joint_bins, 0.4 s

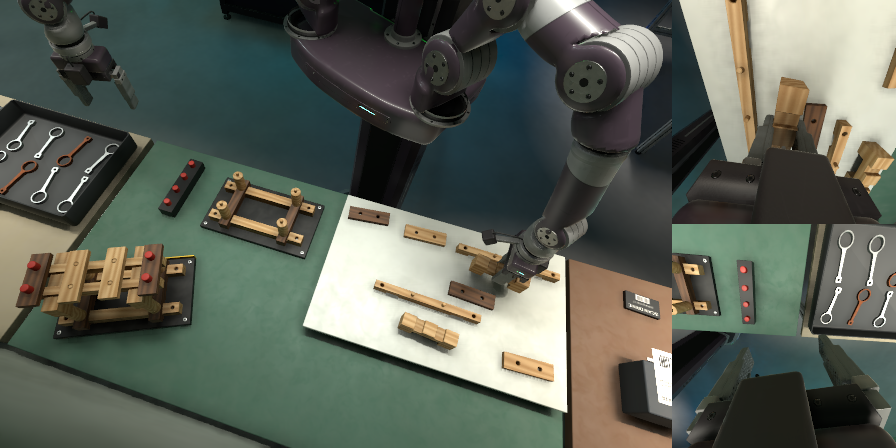R joints 25 53 -8 85 0 50 -64, 510 -395 225, 0 0 -100, 64 -77 0, 94. L joints 75 21 65 75 0 18 30, 149 516 66, 0 1 -100, 97 25 0, 30. Torso joints 879. Base. Camera 650 388 819, -38 -28 -88, -67 74 5

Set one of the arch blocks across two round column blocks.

128 128 128 129 128 128 128 255 84 87 147 177 131 101 133 54 128 128 128 128
